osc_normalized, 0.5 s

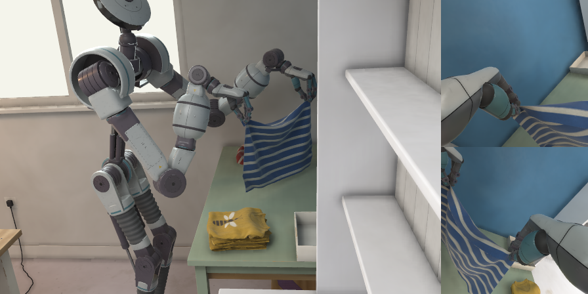R 517 24 1146, 32 -4 -95, 94 -15 32, 0, tips 21 47 154, 31 62 155, 6 62 154. L 746 349 1143, 29 -7 -95, -93 22 -30, 0, tips 20 -45 154, 30 -62 155, 6 -61 154. Base. Camera 907 -1690 1685, -26 90 -35, 96 26 -7

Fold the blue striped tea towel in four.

[0.000, 0.000, 0.000, 0.000, 0.000, 0.000, 1.00, 0.000, 0.000, 0.000, 0.000, 0.000, 0.000, 0.000, 0.000, 0.000, 0.000, 0.000, 0.000, 0.000, 0.000, 0.000, 1.00, 0.000, 0.000, 0.000, 0.000, 0.000, 0.000, 0.000, 0.000, 0.000, 0.000, 0.000, 0.000]
